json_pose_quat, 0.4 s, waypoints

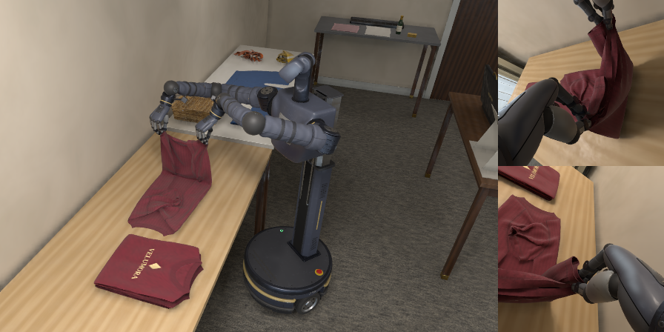R 588 -370 262, -4 -1 -100, 90 43 -4, 0, tips 16 40 125, 22 51 126, 5 51 125, -12 47 122, -28 49 109. L 437 -210 263, -4 1 -100, -99 11 4, 0, tips 16 -35 123, 21 -48 125, 8 -47 125, -13 -47 121, -28 -49 110. Base. Camera 1118 1327 1254, -43 -71 -56, -87 50 4
{"right": {"position": [0.588, -0.370, 0.262], "rotation": [0.014, -0.534, -0.845, 0.013], "gripper": 0.000, "thumb": [0.016, 0.040, 0.125], "index": [0.022, 0.051, 0.126], "middle": [0.005, 0.051, 0.125], "ring": [-0.012, 0.047, 0.122], "little": [-0.028, 0.049, 0.109]}, "left": {"position": [0.437, -0.210, 0.263], "rotation": [0.012, 0.667, -0.745, -0.016], "gripper": 0.000, "thumb": [0.016, -0.035, 0.123], "index": [0.021, -0.048, 0.125], "middle": [0.008, -0.047, 0.125], "ring": [-0.013, -0.047, 0.121], "little": [-0.028, -0.049, 0.110]}, "base": [0.000, 0.000, 0.000]}

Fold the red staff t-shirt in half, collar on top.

{"right": {"rotation": [0.014, -0.528, -0.849, 0.014], "thumb": [0.019, 0.076, 0.105], "index": [0.018, 0.029, 0.115], "middle": [0.005, 0.042, 0.120], "ring": [-0.012, 0.048, 0.122], "little": [-0.028, 0.050, 0.109]}, "left": {"position": [0.436, -0.212, 0.263], "rotation": [0.013, 0.672, -0.740, -0.015], "thumb": [0.019, -0.065, 0.109], "index": [0.018, -0.028, 0.115], "middle": [0.005, -0.037, 0.120], "ring": [-0.013, -0.047, 0.122], "little": [-0.028, -0.049, 0.109]}}
